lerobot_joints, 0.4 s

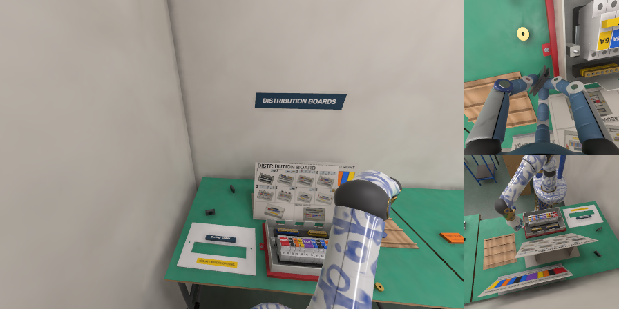R joints 20 43 -32 79 22 68 -104, 464 -336 94, -5 5 -100, 65 76 0, 7, tips 0 -15 146, 6 8 144, -7 8 143. Torso joints 521. Base. Camera 30 158 719, 86 6 -51, 7 -100 0
{"j1.pos": 20.3, "j2.pos": 43.2, "j3.pos": -31.6, "j4.pos": 79.1, "j5.pos": 22.4, "j6.pos": 68.2, "j7.pos": -104.3, "grip.pos": 5, "thumb_x.pos": 0.0, "thumb_y.pos": -15.1, "thumb_z.pos": 146.3, "index_x.pos": 5.6, "index_y.pos": 7.8, "index_z.pos": 143.7, "middle_x.pos": -6.6, "middle_y.pos": 7.8, "middle_z.pos": 143.3, "t1.pos": 520.9, "forward.pos": 0.0, "left.pos": 0.0, "turn_left.pos": 0.0}

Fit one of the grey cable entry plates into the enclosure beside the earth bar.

{"j1.pos": 12.9, "j2.pos": 43.5, "j3.pos": -35.1, "j4.pos": 76.9, "j5.pos": 26.1, "j6.pos": 74.2, "j7.pos": -76.7, "grip.pos": 0, "thumb_x.pos": 0.0, "thumb_y.pos": 1.0, "thumb_z.pos": 138.3, "index_x.pos": -6.0, "index_y.pos": -3.3, "index_z.pos": 133.9, "middle_x.pos": 4.3, "middle_y.pos": -2.4, "middle_z.pos": 135.2, "t1.pos": 520.9, "forward.pos": 0.0, "left.pos": 0.0, "turn_left.pos": 0.0}
